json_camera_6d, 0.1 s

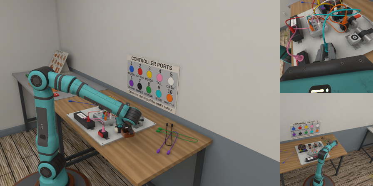R -123 186 1382, -37 26 89, 91 -12 41, 12. Base. Camera 725, 3 -94 -33
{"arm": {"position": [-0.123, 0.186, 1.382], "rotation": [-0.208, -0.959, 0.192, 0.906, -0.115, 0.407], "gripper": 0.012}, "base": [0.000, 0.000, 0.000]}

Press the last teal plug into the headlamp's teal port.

{"arm": {"position": [-0.123, 0.189, 1.382], "rotation": [-0.211, -0.957, 0.200, 0.907, -0.115, 0.405], "gripper": 0.000}, "base": [0.000, 0.000, 0.000]}
